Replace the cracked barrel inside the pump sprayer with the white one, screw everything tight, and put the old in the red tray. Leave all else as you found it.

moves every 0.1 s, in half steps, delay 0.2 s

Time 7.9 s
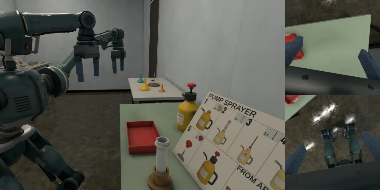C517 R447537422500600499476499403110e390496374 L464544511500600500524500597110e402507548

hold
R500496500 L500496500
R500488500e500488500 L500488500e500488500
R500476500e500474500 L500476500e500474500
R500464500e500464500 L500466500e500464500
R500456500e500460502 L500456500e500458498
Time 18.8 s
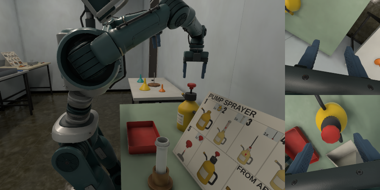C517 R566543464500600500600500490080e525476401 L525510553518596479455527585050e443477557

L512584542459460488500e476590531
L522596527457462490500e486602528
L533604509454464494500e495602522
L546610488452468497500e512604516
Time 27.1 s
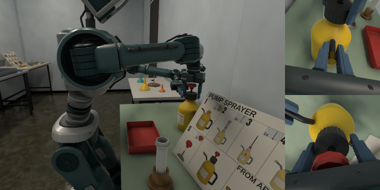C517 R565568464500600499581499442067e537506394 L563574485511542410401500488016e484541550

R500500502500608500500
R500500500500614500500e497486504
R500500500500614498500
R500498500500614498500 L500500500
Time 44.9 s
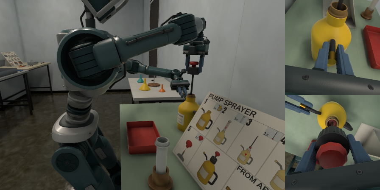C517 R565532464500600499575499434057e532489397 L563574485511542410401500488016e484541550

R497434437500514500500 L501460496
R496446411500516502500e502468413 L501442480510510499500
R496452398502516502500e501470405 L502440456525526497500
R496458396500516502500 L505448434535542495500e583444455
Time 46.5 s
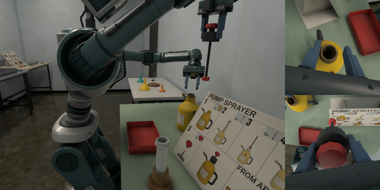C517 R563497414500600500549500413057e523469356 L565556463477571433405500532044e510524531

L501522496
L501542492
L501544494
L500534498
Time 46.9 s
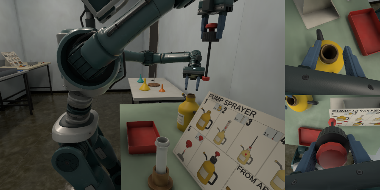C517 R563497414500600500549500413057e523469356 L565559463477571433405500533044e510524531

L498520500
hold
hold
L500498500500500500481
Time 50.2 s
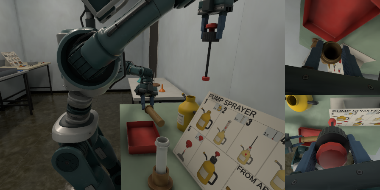C517 R563497414500600500549500413057e523469356 L506585450505574433593521530037e474543555

L482534498502510486500
L494512501
hold
hold
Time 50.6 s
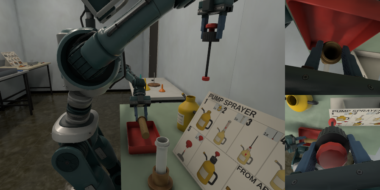C517 R563497414500600500549500413057e523469356 L500596449509574433599500513037e468548555

L502518500
L502538498
L500550498
L498548500
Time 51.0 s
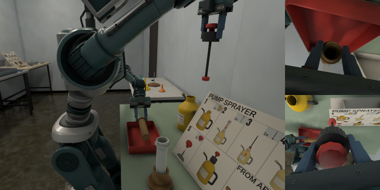C517 R563497414500600500549500413057e523469356 L500599449509574433599500513037e467549554

L498540500
L500528500
L500514502
hold
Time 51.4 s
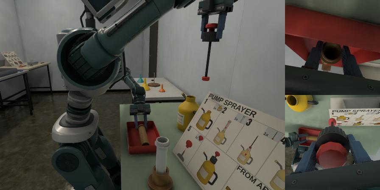C517 R563497414500600500549500413057e523469356 L500609449509574433599500513037e466553552

L500506502502500502500
hold
hold
L500500500500500500500
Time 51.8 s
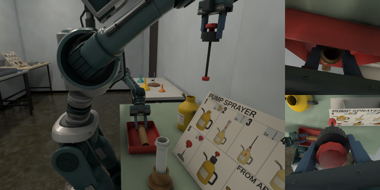C517 R563497414500600500549500413057e523469356 L500609449509573432599500513037e466553553

hold
hold
hold
L500500500500500500515
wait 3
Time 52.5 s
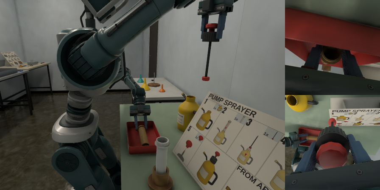C517 R563497414500600500549500413057e523469356 L500609449509573432599500513047e466553553

hold
hold
L500470502502500500500
L500438498503498505500
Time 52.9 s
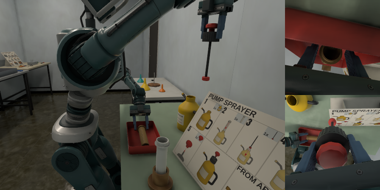C517 R563497414500600500549500413057e523469356 L500609449509573432599500513052e466553553

L504418472499482524500
L509418449496466540500
L507448461498476528500e554500477
L502482484499492510500e541472498
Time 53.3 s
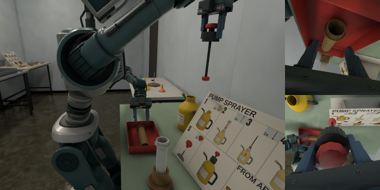C517 R563497414500600500549500413057e523469356 L501595445506574433597512522052e469551552

Le531460508
Le527458508
Le527458506
Le528460504
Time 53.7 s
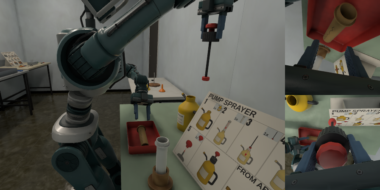C517 R563497414500600500549500413057e523469356 L502591441505574433593521529052e481545550

Le528460500
L499496490501494508492e536466491
L507476450499470538500e558496458
L516456411499444566500e579524424
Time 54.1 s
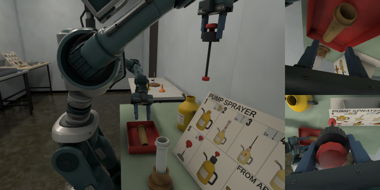C517 R563497414500600500549500413057e523469356 L502590441504574433592523531051e487537550

L519446394501434579500e584530403
L517444391503432581500e577524396
L517446393505430579500
L517446395509432580500
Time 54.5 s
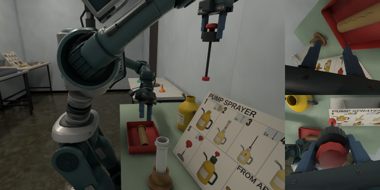C517 R563497414500600500549500413057e523469356 L506580419494574433545562565044e505542530

L517446393511432580500
L517448393513432579500
L517452393517432579500e530486385
L519460392520434577500
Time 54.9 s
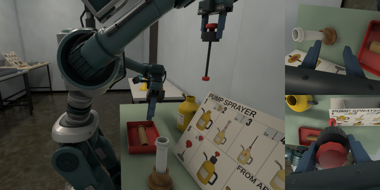C517 R563497414500600500549500413057e523469356 L510568396483573434468559574044e516544505

L520474386522434578500e515472381
L519486390522438572500
L517496409517456549500
L513502435509476525500
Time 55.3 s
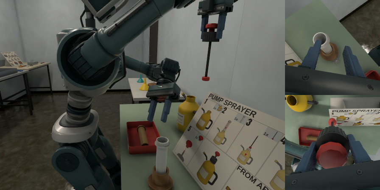C517 R563497414500600500549500413057e523469356 L514562371472571435414512550044e519539479

L509504467503490508500
hold
hold
hold
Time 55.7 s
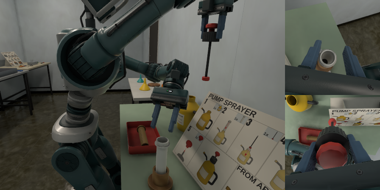C517 R563497414500600500549500413057e523469356 L516562362470571436409499541044e517538469

hold
L500504500
L503514505
L507528509
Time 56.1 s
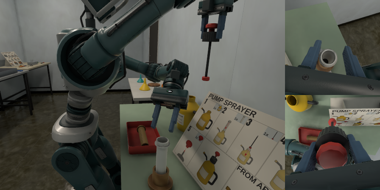C517 R563497414500600500549500413057e523469356 L516563363471571436409500541044e517538470

L505538509
L501540504
L500534500
L500526500
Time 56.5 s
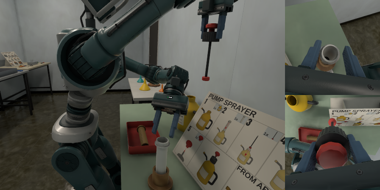C517 R563497414500600500549500413057e523469356 L517569364471571435409500541044e517541471

L500514500
hold
hold
L498498500500500500481
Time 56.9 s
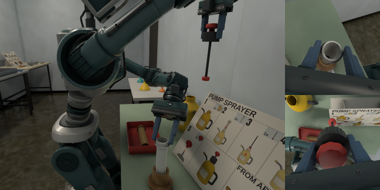C517 R563497414500600500549500413057e523469356 L517574364471571435409500541044e515544471

hold
L500500500
hold
hold
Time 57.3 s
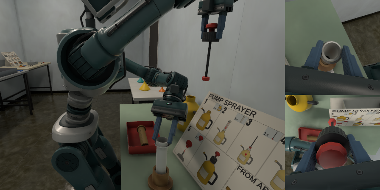C517 R563497414500600500549500413057e523469356 L517573364471571435409500541037e515544471

hold
L500468500
L500432502e516460500
L501408508500498500500
L503402523
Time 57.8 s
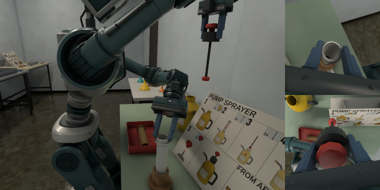C517 R563497414500600500549500413057e523469356 L517566364471571435409500541037e517540471

L508412556500494500500
L510426586500490500500
L512436605500490502500
L513444611502490502500
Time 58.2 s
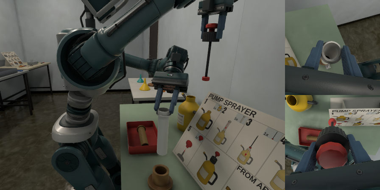C517 R563497414500600500549500413057e523469356 L518547375475571434407501536037e521532482

L515448611502490500500
L519448612502490500500e492478600
L525454612500490500500
L535458614500490500500
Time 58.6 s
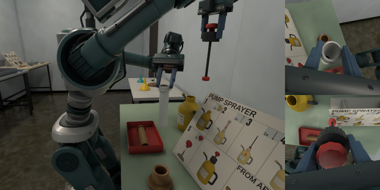C517 R563497414500600500549500413057e523469356 L521535400480571433404500529037e521528503

L547466612500490502500
L558474609500490502500
L568482606502490500500
L577490602502490500500
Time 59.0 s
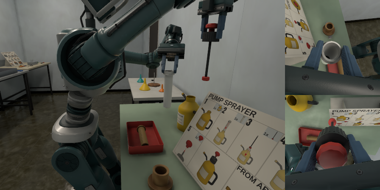C517 R563497414500600500549500413057e523469356 L531527424485571431402500521037e515526522

L584498594500490500500
L589504589500488500500
L591506587500488500500
L587506583500490500500
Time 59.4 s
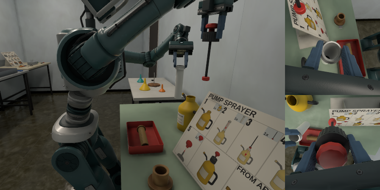C517 R563497414500600500549500413057e523469356 L546525443490571430401500514037e511526529

L573506569500492500500
L554504550
L529502526
L509500505
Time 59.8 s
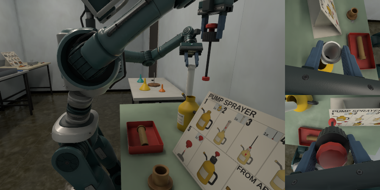C517 R563497414500600500549500413057e523469356 L564527461495571429400500507037e510524532

hold
hold
L502510502
L501518504498500500500
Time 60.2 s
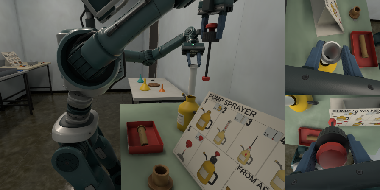C517 R563497414500600500549500413057e523469356 L565526462495571430400500507037e510523531

L502528502
L500540500
L500560500
L500576500
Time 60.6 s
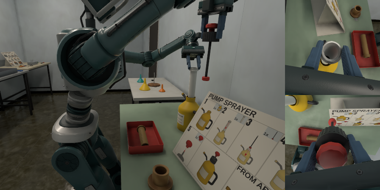C517 R563497414500600500549500413057e523469356 L566533462495570429400500507037e509527532

L500590500
L500596500e481540507
L500590500
L500582500
